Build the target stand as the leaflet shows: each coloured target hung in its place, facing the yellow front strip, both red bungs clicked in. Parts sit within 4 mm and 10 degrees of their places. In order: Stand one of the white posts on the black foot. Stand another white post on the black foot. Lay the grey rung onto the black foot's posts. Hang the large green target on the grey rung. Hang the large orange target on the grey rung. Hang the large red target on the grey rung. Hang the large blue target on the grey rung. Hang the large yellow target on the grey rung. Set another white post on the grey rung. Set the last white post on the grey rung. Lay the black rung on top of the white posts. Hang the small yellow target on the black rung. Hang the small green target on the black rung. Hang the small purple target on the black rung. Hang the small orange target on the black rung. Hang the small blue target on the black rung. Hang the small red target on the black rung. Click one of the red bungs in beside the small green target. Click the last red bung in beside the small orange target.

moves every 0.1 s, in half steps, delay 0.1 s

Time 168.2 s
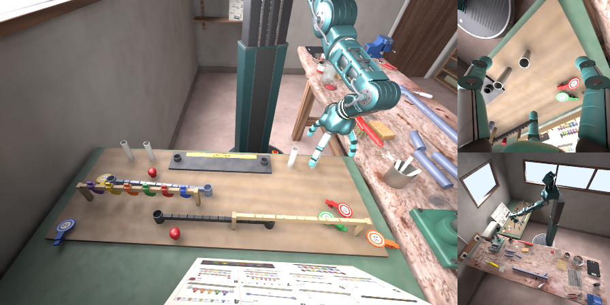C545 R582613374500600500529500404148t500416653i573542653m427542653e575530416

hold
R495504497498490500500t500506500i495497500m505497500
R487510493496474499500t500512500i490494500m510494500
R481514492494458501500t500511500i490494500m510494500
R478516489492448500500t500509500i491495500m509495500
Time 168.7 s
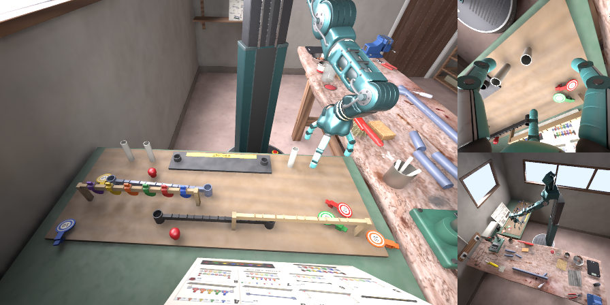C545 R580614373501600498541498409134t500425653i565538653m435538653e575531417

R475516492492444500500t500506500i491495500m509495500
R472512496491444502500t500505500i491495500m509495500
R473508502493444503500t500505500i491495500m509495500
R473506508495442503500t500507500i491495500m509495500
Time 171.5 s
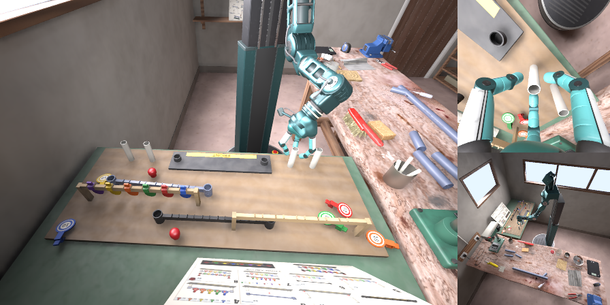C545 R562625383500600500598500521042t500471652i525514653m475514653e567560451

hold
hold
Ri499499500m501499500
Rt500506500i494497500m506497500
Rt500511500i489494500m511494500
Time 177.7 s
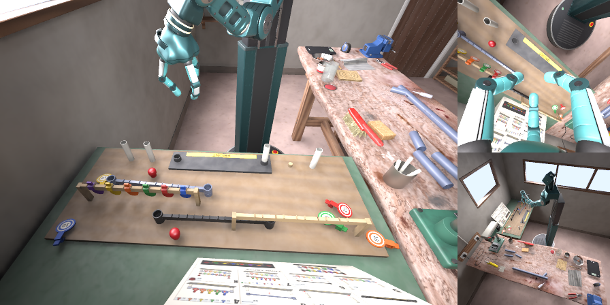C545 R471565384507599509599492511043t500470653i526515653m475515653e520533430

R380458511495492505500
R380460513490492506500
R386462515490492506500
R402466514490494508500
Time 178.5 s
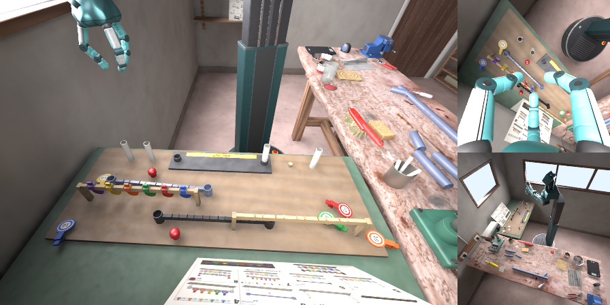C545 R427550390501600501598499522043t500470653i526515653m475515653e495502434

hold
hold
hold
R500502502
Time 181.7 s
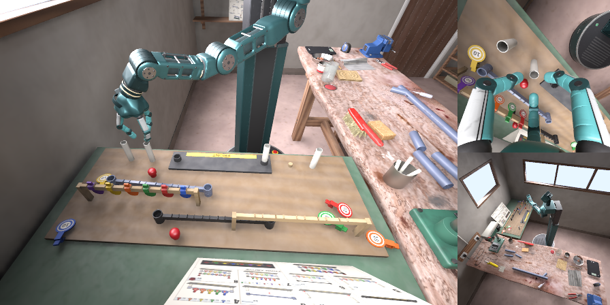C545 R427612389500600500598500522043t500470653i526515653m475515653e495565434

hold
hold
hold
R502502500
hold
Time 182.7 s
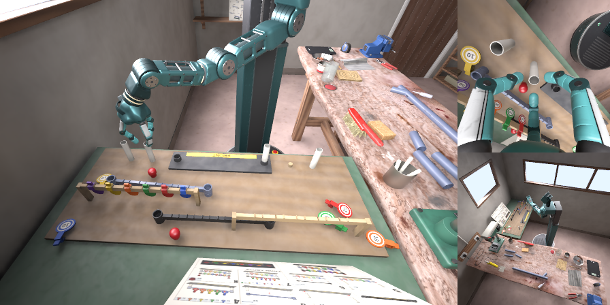C545 R428619390500600500598500521043t500470653i526515653m475515653e496569434

R500532500
R500522500
R500510500
hold
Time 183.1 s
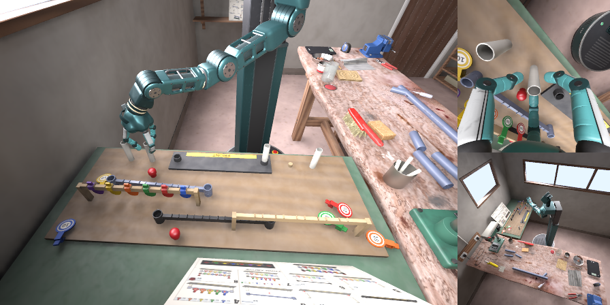C545 R428626389500600500598500521043t500470653i526515653m475515653e496570434

hold
Rt500504500i497498500m503498500
Rt500509500i492495500m508496500
Rt500513500i489493500m511494500
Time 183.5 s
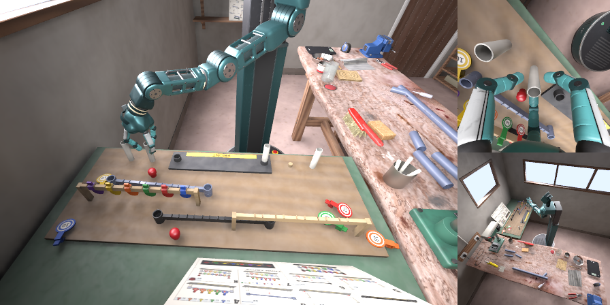C545 R428626389500600500598500521039t500473653i524514653m476514653e496571435

Rt500507499i494496499m506497499
Rt500506498i492496497m507496497
Rt500503500i497498500m502499500
Rt500502499i496498499m503498499
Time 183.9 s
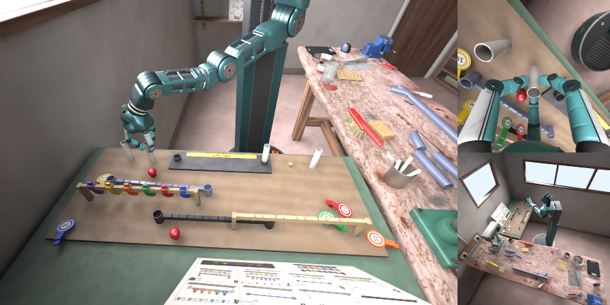C545 R428626389500600500598500521019t500483652i515509652m484509652e496571435

Rt500508496i489494494m510494495
Rt500514492i482490488m518490489
Rt500515492i481489487m519489488
R500498500t500514493i482490489
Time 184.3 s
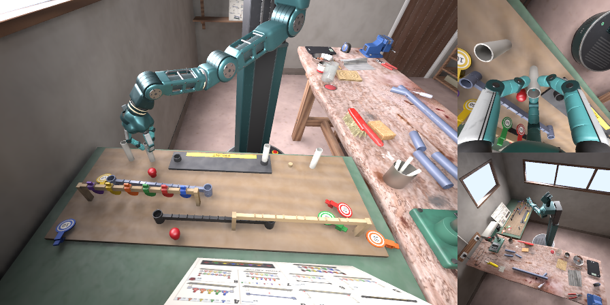C545 R428626390500600500598500521016t500484651i514508651m485508651e496571435

R500484500
R502466500
R506450499
R516442500
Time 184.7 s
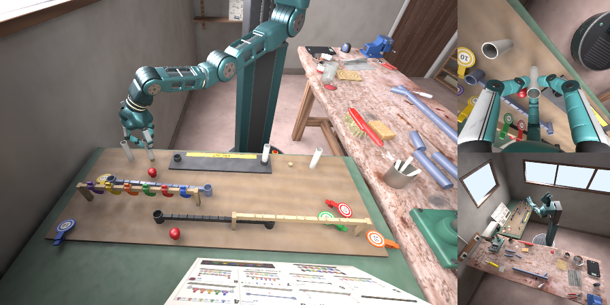C545 R428621390500600500598500521016t500484651i514508651m486508651e496570434

R542446497502500500500
R568460497504502501500
R583486497502502500500
R583508497500500500500
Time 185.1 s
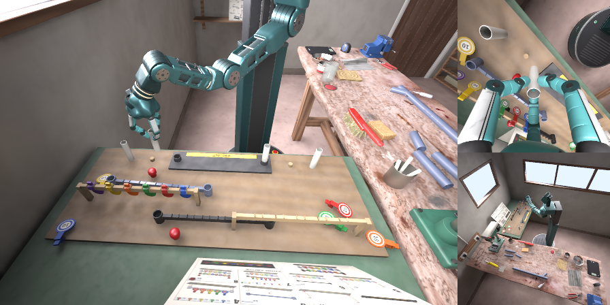C545 R438611389499600501598501521016t500484651i514508651m486508651e500577433

R568520497
R548520499
R529516500501500496500
R516510500
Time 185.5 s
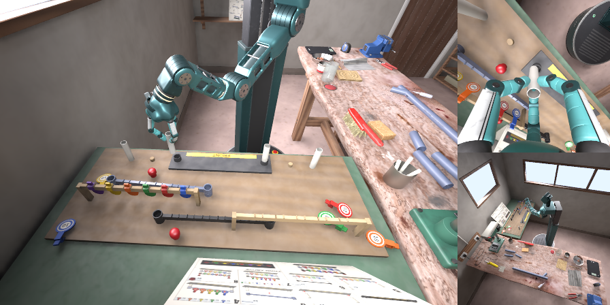C545 R451615389499600501598501521016t500484651i514508651m486508651e509589433

R508504500498498498500
R506504499
R502502500
hold
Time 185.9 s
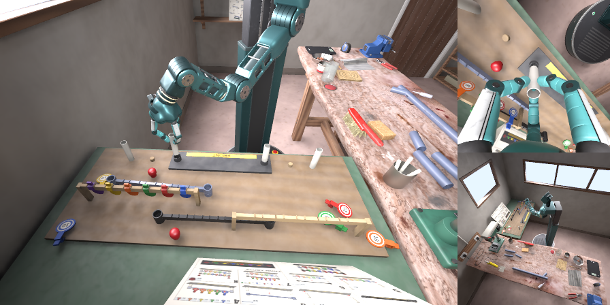C545 R453616388500600500598500522016t500484651i514508651m486508651e510591434

hold
R502510500
R504520501
R504520501498500500500
R500514500
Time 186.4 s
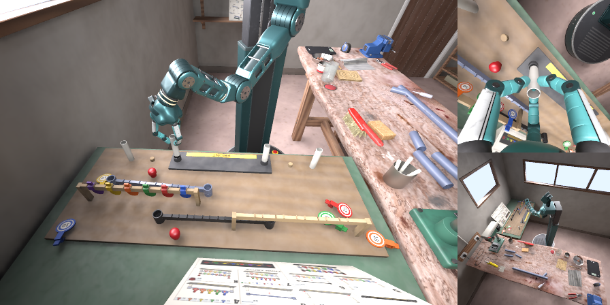C545 R453618389501600500598499522016t500484651i514508651m486508651e510592434

R500516502
R500522502
R500526500
R500522500
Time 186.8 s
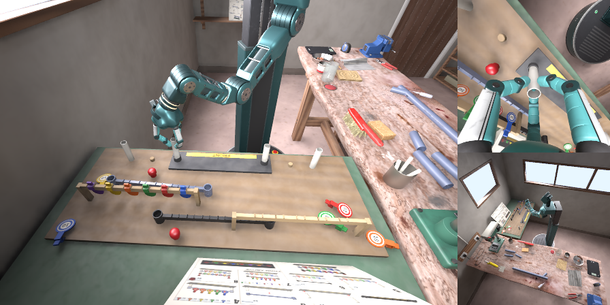C545 R453622389501600499598500522016t500484651i514508651m486508651e511594435

R502514500
hold
hold
Rt500507497i491495495m509494495
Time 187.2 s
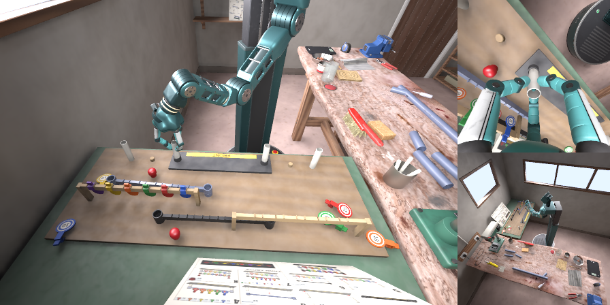C545 R453624389500600499598500522016t500484651i514508651m486508651e512595436

R500502500t500501500i499500500m501500500
Rt500499500i501500500m499500500
R502498500t500498500i501501500m499501500
R502488500t500498500i501501500m499501500
R500474500t500498500i502501500m498501500
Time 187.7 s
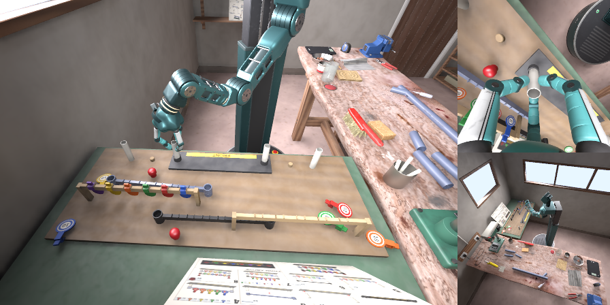C545 R453624389501600499598500522020t500482652i515509652m484509652e512595436

R500460500t500491500i508505500m492504500
R498450498t500490500i509505500m492505500
R495440487493494503500m493504501
R488436473485486505500t500496501i504502501
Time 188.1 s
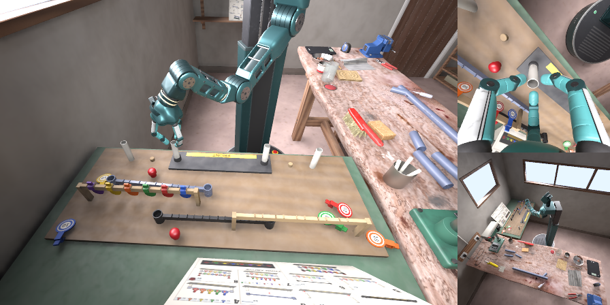C545 R453616389500600499598500522034t500474652i522512652m478513652e510592434

R481454459476480505500
R474480445470476505500
R468520433470480505500
R468550427474486504500
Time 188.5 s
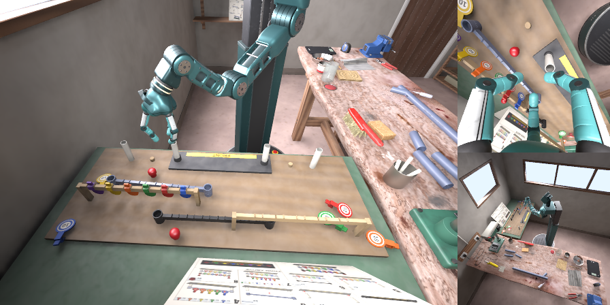C545 R449607379498599483594508535042t500470653i525515653m475514652e507588434

R474564436481492504500
R479562450485498503500
R485550466491502502500
R493536478495502503500
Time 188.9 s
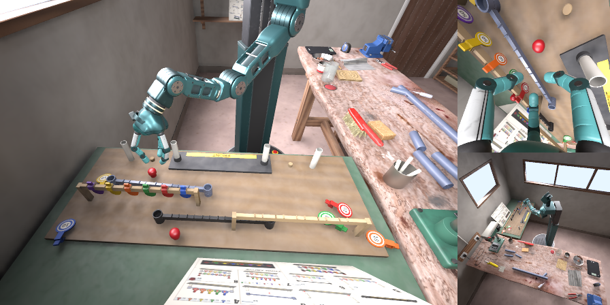C545 R443619366498595469591515539042t500470653i525515653m475514652e506587434

R497524487
R498518491498500502500
R497510495
R498506500498500500500
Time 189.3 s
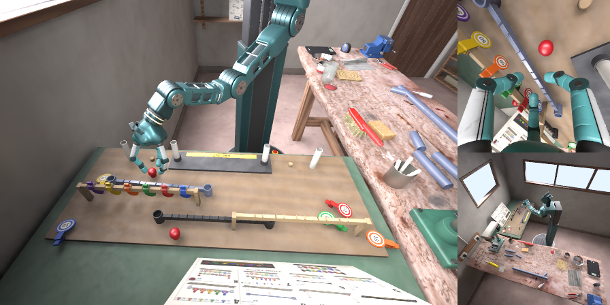C545 R442624362497594467591517538042t500470653i525515653m475514652e506586433

hold
R500500500
hold
hold
R500524492
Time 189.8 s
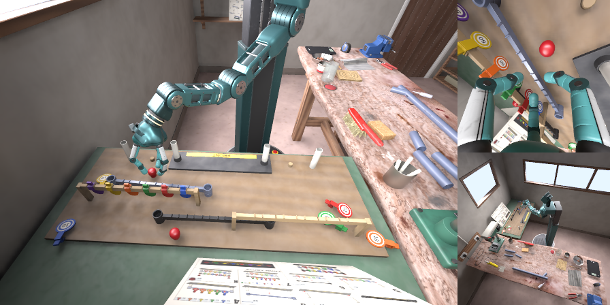C545 R442625362497594466591517538042t500470653i525515653m475514652e506586433

R498550483
R499556479
R498546481
R499534487500502502500
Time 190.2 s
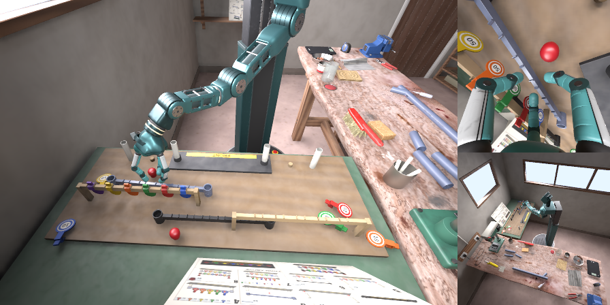C545 R441633359497594466591517538042t500470653i525515653m475514652e506584432

R500524492
R501514496
hold
R500500500
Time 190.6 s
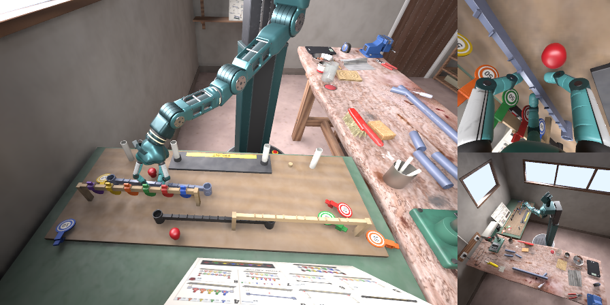C545 R441639357496594466591517537043t500470653i525515653m474515653e505580430

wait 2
Rt500504500i492495500m503498500
Ri491495499
Ri491495499
Ri490494497
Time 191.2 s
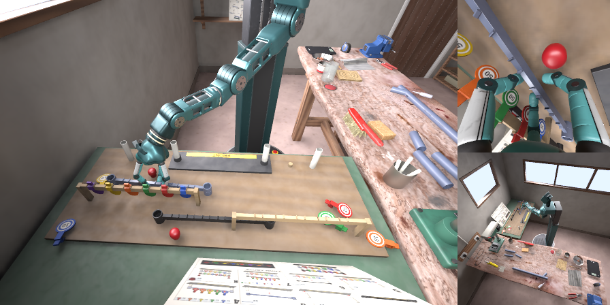C545 R441639357496594466591518537035t500473653i520512653m476514653e506580430

Ri490494497
Ri490494497
Ri490494497
Rt500501499i490494495
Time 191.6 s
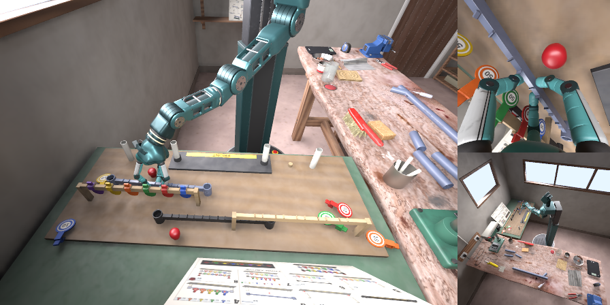C545 R441639357496594466591517537027t500474653i511506651m477513653e506580430

Ri490494495m501499500
Rt500502499m502499500
Rt500503499m503498499
Rt500504499m504498499
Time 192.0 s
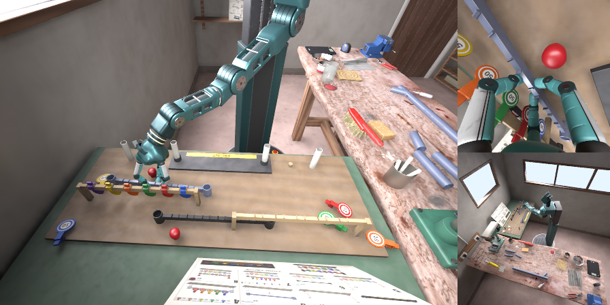C545 R441639357496594466591517537025t500474652i509505651m477513653e506580430

R500498500
R500492500
R500484500
R500480500
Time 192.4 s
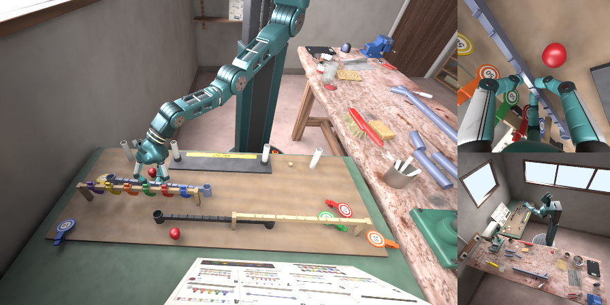C545 R441638357496594466591517537025t500475652i509505651m478513653e506581430

R500478500
R500474500
R502474500
R502484500
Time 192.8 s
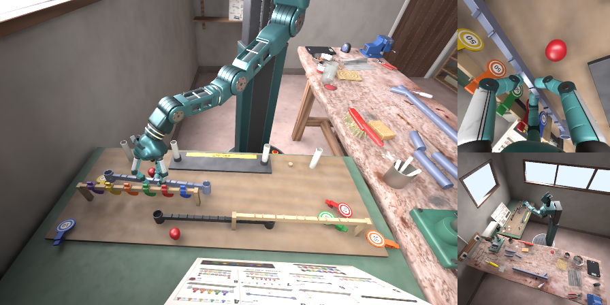C545 R441633356496594466591518537024t500475652i509505651m478513653e506581430

hold
hold
R524480514502498498500
R551460528507498497500
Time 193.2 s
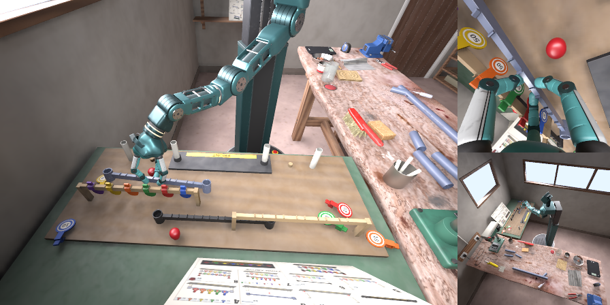C545 R442631357496594466591517538024t500475652i509505651m478513653e506582430

R571448539509498498500
R582444546509498498500
R591444552509496498500
R594446556509496498500
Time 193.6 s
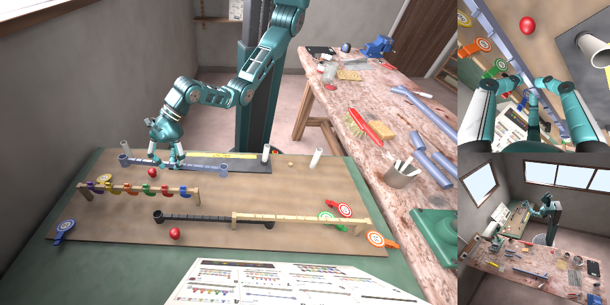C545 R458620366497596471591515540024t500475652i509505651m478513653e513595434

R597452559509496498500
R601458560507496495500
R594470556507496495500
R581482549507496497500
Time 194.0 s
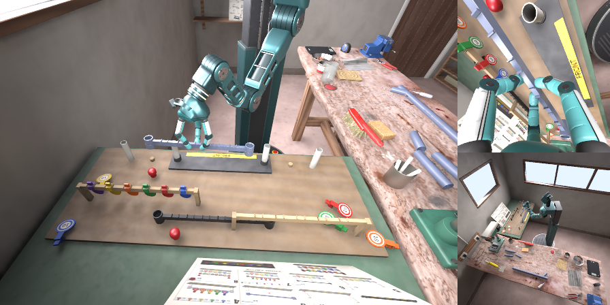C545 R478610378499597475590512543024t500475652i509505651m478513653e522604436

R563492537505496497500
R543498526
R528500519502498498500
R518500512
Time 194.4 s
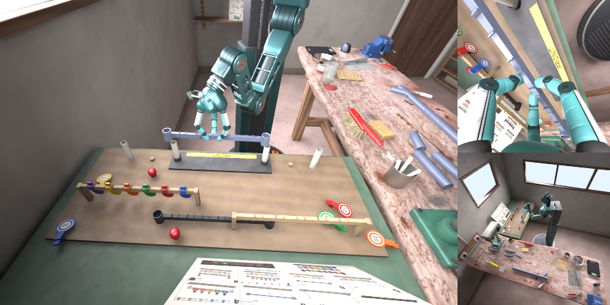C545 R491609386500597477589511545024t500475652i509505651m478513653e527609438

R511500507
R505500503502500498500
R502500500
hold
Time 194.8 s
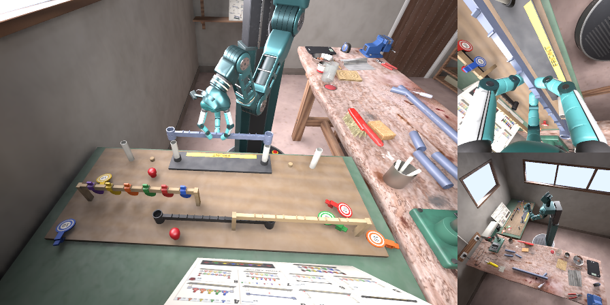C545 R493609387500598478589510545024t500475652i509505651m478513653e529610438

hold
R502506500
R502512500502500500500
R500512500
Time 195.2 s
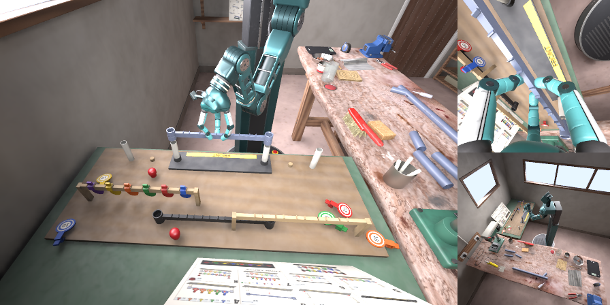C545 R493610387500598479589510545024t500475652i509505651m478513653e529610438

R500506500
R500502500
hold
hold
R500502500
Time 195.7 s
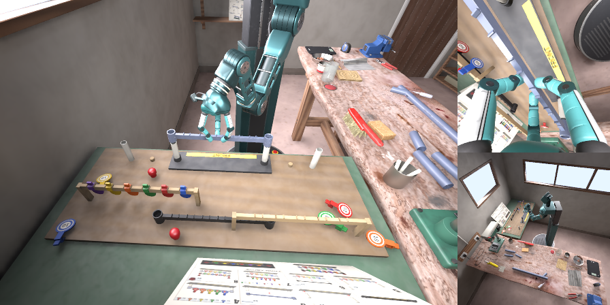C545 R493612387500598480589509545024t500475652i509505651m478513653e529611439

R500506498500498498500
R500508498
R500510500
R500512500
